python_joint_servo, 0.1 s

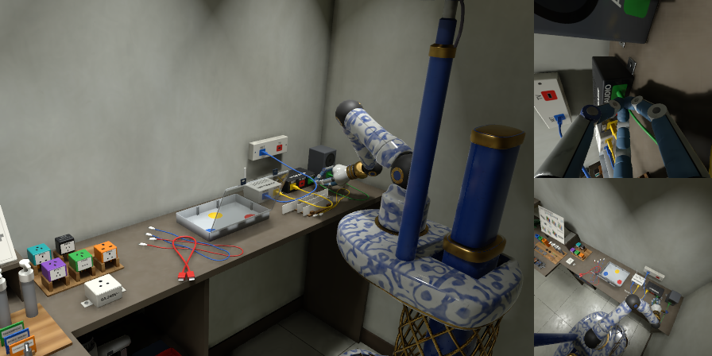R joints 9 68 -40 102 -53 -82 -117, 614 -211 836, 84 32 -45, -53 27 -80, 0, tips 0 -5 148, 7 4 147, -7 5 148. Torso joints 532. Base. Camera -657 1170 1556, 71 -61 -36, -64 -77 5
arm.servo_j([0.164, 1.189, -0.694, 1.777, -0.933, -1.435, -2.047])
arm.gripper.move(0.000)
arm.move_thumb(0.000, -0.005, 0.148)
arm.move_index(0.007, 0.004, 0.147)
arm.move_middle(-0.007, 0.005, 0.148)
torso.move(0.532)
base.move(0.000, 0.000, 0.000)

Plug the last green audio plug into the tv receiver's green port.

arm.servo_j([0.166, 1.185, -0.697, 1.788, -0.938, -1.442, -2.052])
arm.gripper.move(0.011)
arm.move_thumb(0.000, -0.016, 0.147)
arm.move_index(0.014, 0.008, 0.146)
arm.move_middle(-0.015, 0.009, 0.147)
